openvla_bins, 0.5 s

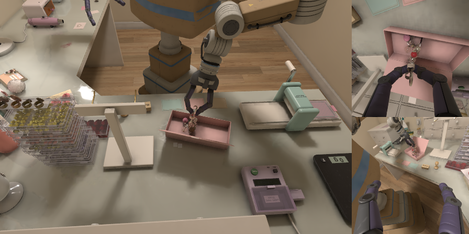R -280 -429 798, 64 77 7, -75 64 -17, 126, tips 0 -74 146, 0 74 147. L 65 -20 690, -24 84 49, 97 22 11, 1, tips 0 10 145, 0 -7 146. Camera 1397, 1 -63 -78

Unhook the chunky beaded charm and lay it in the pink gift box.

128 128 128 128 128 128 255 128 128 128 128 128 128 161 159 151 138 116 140 0 128 128 128 128 128 128
